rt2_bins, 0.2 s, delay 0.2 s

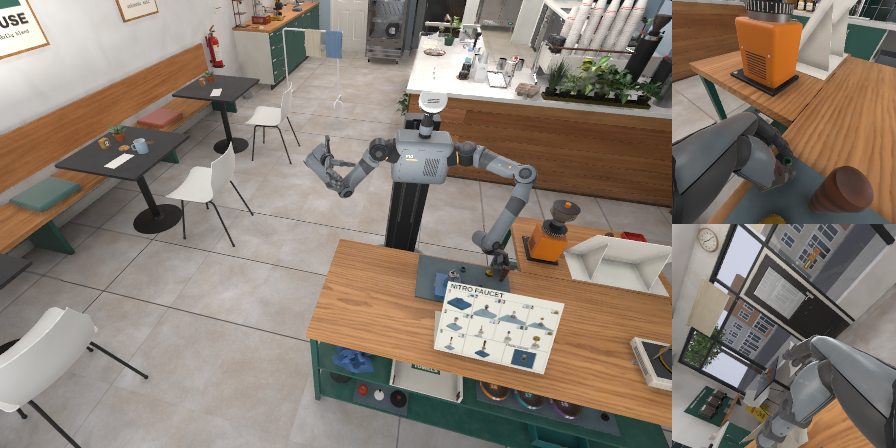R 418 -365 515, 42 91 1, 90 -42 -10, 96, tips 17 -13 122, 29 106 123, 6 107 125, -18 107 121. L 465 441 26, 55 30 -78, 67 -72 19, 0, tips 17 -35 124, 25 -60 125, 6 -44 74, -13 -41 66. Base. Camera 1649 -282 1315, -74 -8 -67, -11 99 0

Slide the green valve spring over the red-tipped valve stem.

0 128 128 128 128 128 128 0 128 128 128 128 128 128 128 128 128 128 128 128 128 128 128 128 128 128 255 128 128 128 128 128 128 128 128 126 128 128 127 128 128 128
